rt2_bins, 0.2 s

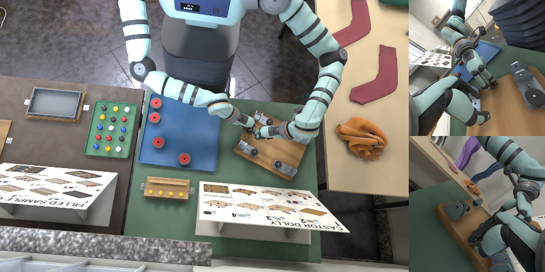R 425 244 26, 7 26 -96, 21 94 27, 0, tips 8 36 100, 18 38 104, 2 42 104. L 466 295 66, 0 0 -100, -10 100 0, 18, tips 13 -18 104, 13 -61 105, 5 -36 62. Base. Camera 841 56 1065, -33 2 -94, -13 99 6

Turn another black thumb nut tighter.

0 128 128 128 128 128 128 255 128 128 128 128 128 128 128 128 128 140 124 128 129 128 173 197 128 128 128 128 128 128 128 128 128 128 128 128
